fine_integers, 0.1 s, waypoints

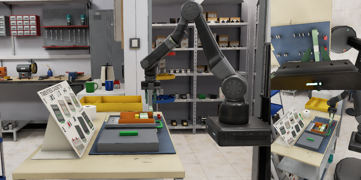R 465 -236 116, 0 0 -100, -100 1 0, 34. Base. Camera 550 1384 413, 0 -99 -14, -100 0 -1
46494,-23613,11571,-22127,22295,-74,3444,0,0,0

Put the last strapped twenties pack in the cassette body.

46488,-23493,9559,-22118,22320,-182,3444,1,-24,8
